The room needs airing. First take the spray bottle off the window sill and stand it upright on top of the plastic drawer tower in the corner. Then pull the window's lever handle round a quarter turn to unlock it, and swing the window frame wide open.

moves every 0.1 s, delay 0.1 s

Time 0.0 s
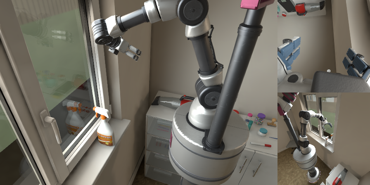C534 R487590478533558574419478554120e545529423

hold
R499503501499500502500
R498507502497501504500
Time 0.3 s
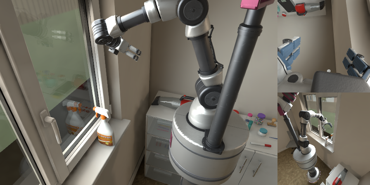C534 R487590477533558574419478554120e545529423

R497513504494503507500
R496518505491504511494
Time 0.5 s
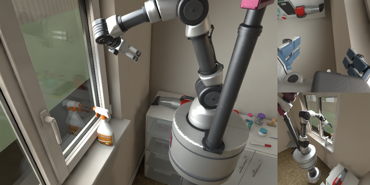C534 R487591478532561572420476555120e545529423

R494521505490505514500
R494521504489505515491
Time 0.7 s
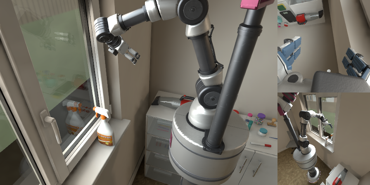C534 R486596479528569567424473559115e545529425

R495521502489506515500
R494521500490507516492
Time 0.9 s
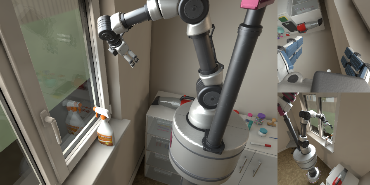C534 R484600480523576561430470564109e547529426

R494520499490508515500
R494519498490508515493
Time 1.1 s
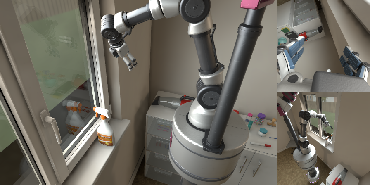C534 R483604480518582554437467570104e548528427

R495518497490508515500
R495518496491508515494
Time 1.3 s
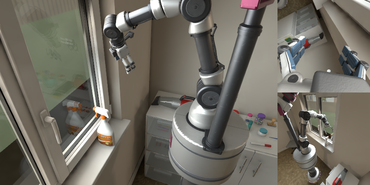C534 R482608479512587547445466576099e550528428

R495517494491509515500
R494517493491509515493
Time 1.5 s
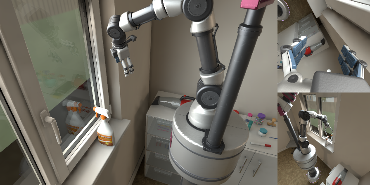C534 R481612479505591541453466581095e552527429

R494516492490509515500
R495516491490509514493
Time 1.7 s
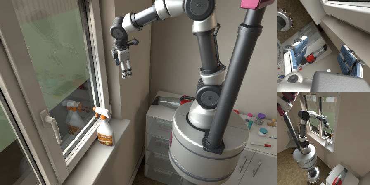C534 R480616477498594535462467586090e553527429

R495515489490510514500
R495516488491510514493
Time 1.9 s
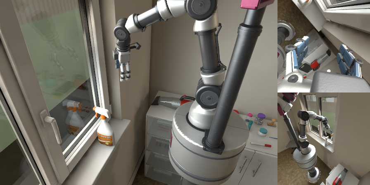C534 R479619475491595529471470591085e555526429

R494515487491510514500
R495514486491510514492
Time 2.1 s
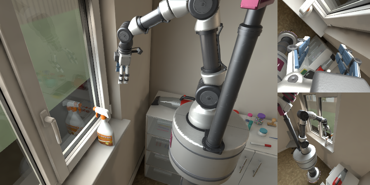C534 R478622473483596524481473594080e557526429

R495513485491510514500
R495514484491511514491
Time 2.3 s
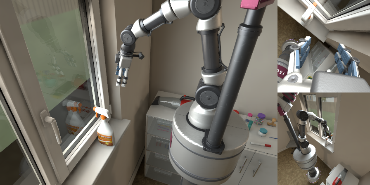C534 R476625470475595519490478597074e559525429

R494514482492511514500
R494514480492511514493
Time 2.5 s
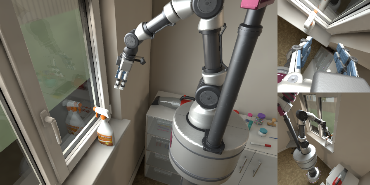C534 R475628466467593516500483599068e560525428

R493515478493511514500
R493517476493511515500
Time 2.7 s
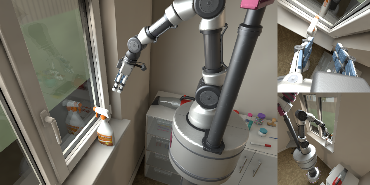C534 R474630463461591514507487599065e561525427

R494516478495510512500
R495513484497508508500
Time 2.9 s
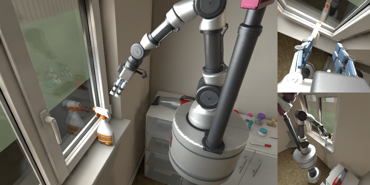C534 R472634458451586514518495598064e562525427

R495511487499506506500
R494510487499504505500
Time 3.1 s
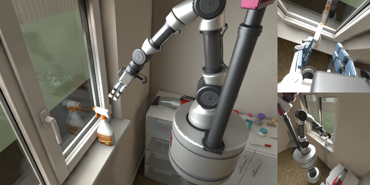C534 R471637455447584515524497597064e561525426

R494510485498504505500
R492513486499506505500
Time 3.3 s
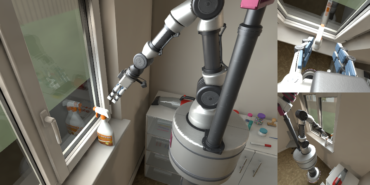C534 R470639452445582516527499596064e559525426

R487523486501510505500
R483531488502511504500
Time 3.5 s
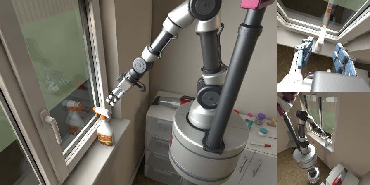C534 R469642450442580519531501595064e556526426

R483529493501507501500
R487519499499502499500
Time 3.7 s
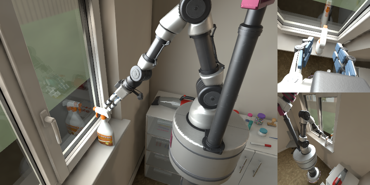C534 R465649447442578525539500592064e548528425

R495508502499500499500
hold
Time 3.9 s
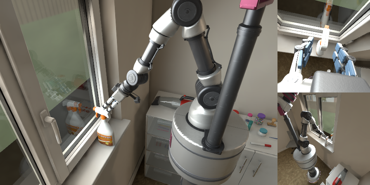C534 R463652448444579524540500592064e542531426

hold
R499500499
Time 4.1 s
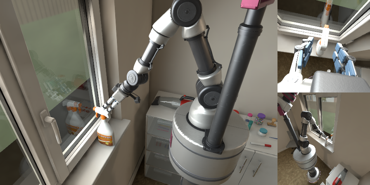C534 R463652448443579524539500592064e541531426

hold
R497503502
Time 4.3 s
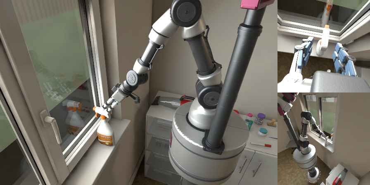C534 R463652447443579524539500592064e541531426

R494508504501499500494
R487517507501497500500
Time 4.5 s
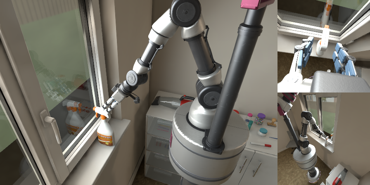C534 R462653448443579524539500592064e540531426

R482524510500496500485
R481527510499496500500
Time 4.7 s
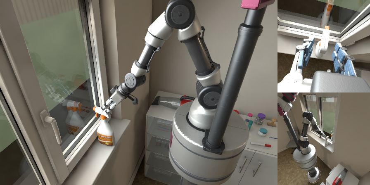C534 R459657449443579523537499593057e536533427

R483524508499497500493
R487518505500498500500
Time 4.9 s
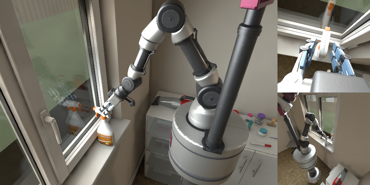C534 R455662452442579521534500594048e530537430

R491512503500499500500
R496506502
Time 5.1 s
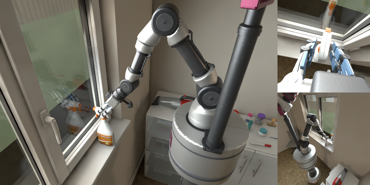C534 R453666453442579521533500594046e526541432

R499502501
hold
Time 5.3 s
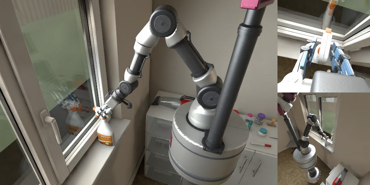C534 R452667453442579520533500594046e524542432

R500500499500500500470
hold
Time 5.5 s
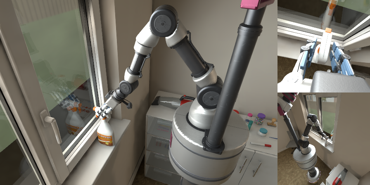C534 R452667453442579520533500594046e524542432

hold
hold
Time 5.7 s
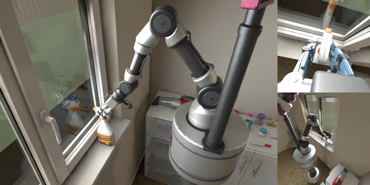C534 R452667453442579520533500594037e524542432

hold
hold
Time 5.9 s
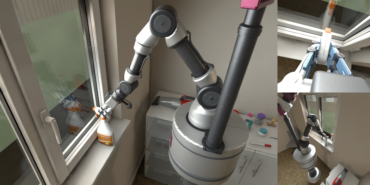C534 R452667453442579520533500594024e524542432

hold
hold
R502492499500500501500
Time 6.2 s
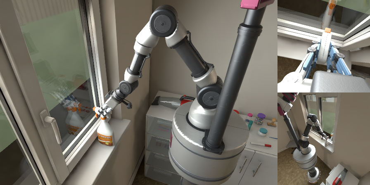C534 R452667453442579520533500594024e524542432

R507484498501500502500
R519477493
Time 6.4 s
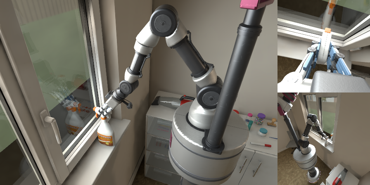C534 R453666453442579520533500594024e524542432

R532478488500500500500
R535483487
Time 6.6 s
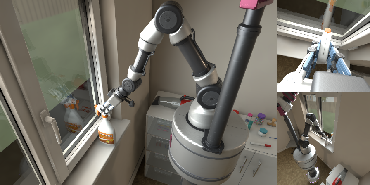C534 R457662451441578521533500594024e529539431

R527487490
R513492495500500500500
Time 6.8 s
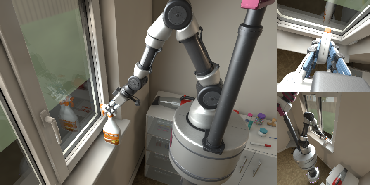C534 R464659448442579520533500594024e535534429

R504496499
hold
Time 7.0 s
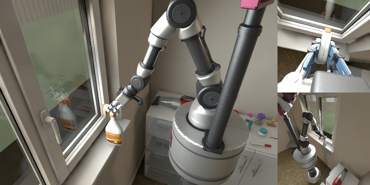C534 R466658448443580520533500594024e538533428

hold
hold
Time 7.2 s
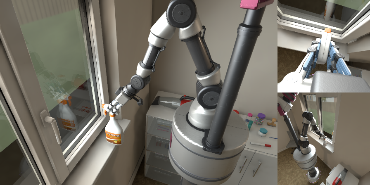C534 R466658448442579520533500594024e538533428

R506498507
R512499517500501501500
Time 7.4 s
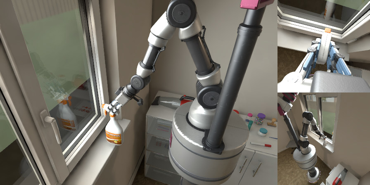C534 R466658448443579520533500594024e538533428

R521500531501502501500
R527500540501504500500
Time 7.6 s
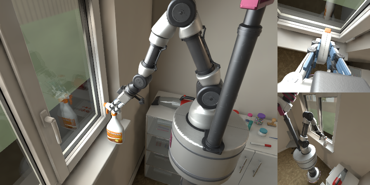C534 R469658452442579520534501594024e539532430

R531501546501504499500
R532502548500505499500
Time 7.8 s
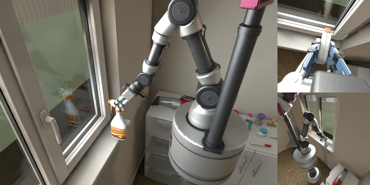C534 R474658461443579522536500593024e541532434

R532503549500505500500
R533503549501505500500
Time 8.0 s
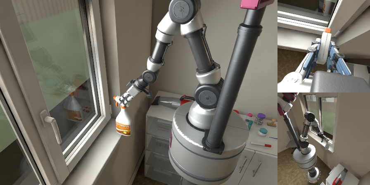C534 R479659468444579523538500592024e543532439

R533504549501505500500
R532504548501506499500
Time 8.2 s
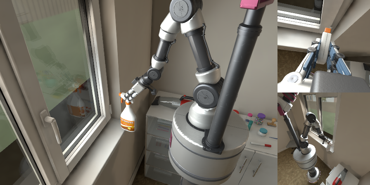C534 R487660481444579526542500591024e545533444

R531505548500506500500
R531505548501505500500
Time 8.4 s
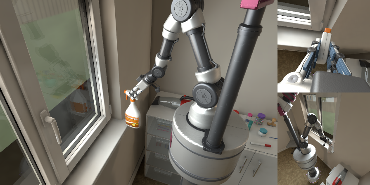C534 R494662490446579528545499589024e548534450

R532506548500505500500
R532506548501505499500
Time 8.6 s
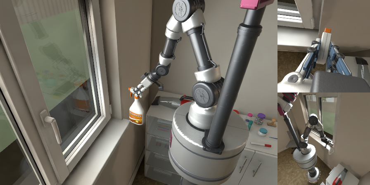C534 R500663500446579530548500588024e550535456

R532506547501505500500
R532507548501505500500
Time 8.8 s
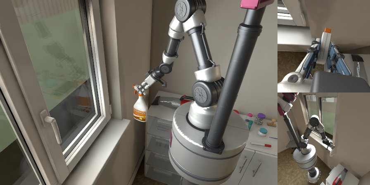C534 R506665510448579531551500586024e554537462

R532507548500505500500
R532507548500505500500
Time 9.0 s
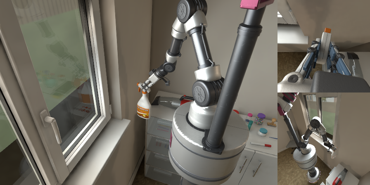C534 R513667519449579533554500584024e557540468

R532507548501505500500
R531508546501504500500
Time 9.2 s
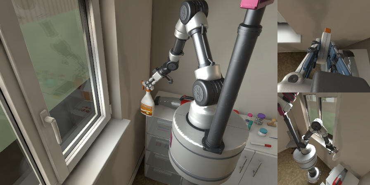C534 R519669529450579534556500583024e561543473

R531508547501504500500
R531509547501504500500
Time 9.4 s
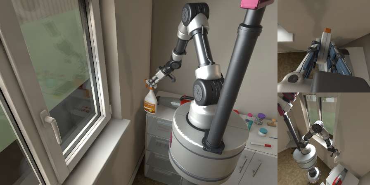C534 R526671539450579535558500581024e564546479

R530514545501504500500
R526521538501504500500
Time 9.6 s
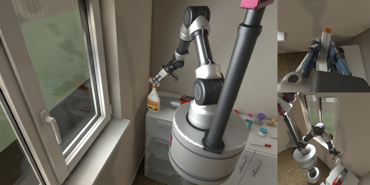C534 R532674549451579537560500580024e568550484

R518527526
R510529515500502500500
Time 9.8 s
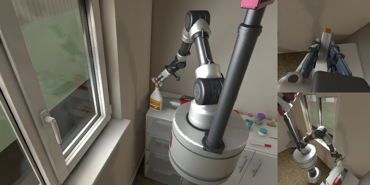C534 R537679556452579538562500578024e571556489

R503525505
R500519500
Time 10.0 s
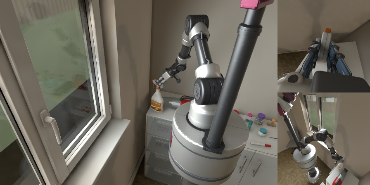C534 R539686559453579538563500578024e572562494

R499512498
R500509497
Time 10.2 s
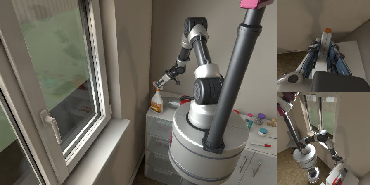C534 R539690559453579539563500578024e572565496

hold
hold
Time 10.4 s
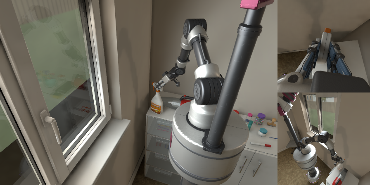C534 R539692559453579539563500578024e572567497

hold
hold
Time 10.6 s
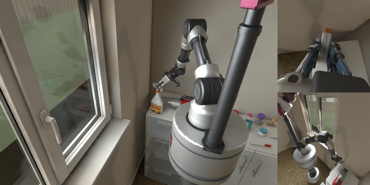C534 R539692559453579538563500578024e572567497

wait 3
R501499499
R501500499
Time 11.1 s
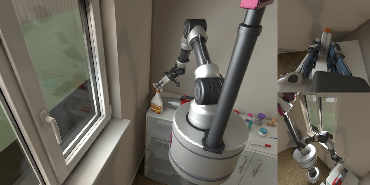C534 R538692559453579538563500578024e572567497

hold
R500500499
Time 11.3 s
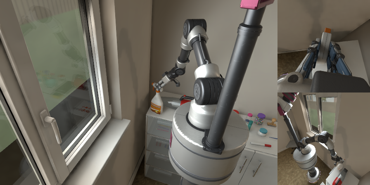C534 R539692559453579539563500578024e572567497

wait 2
R500501500500500501522
hold
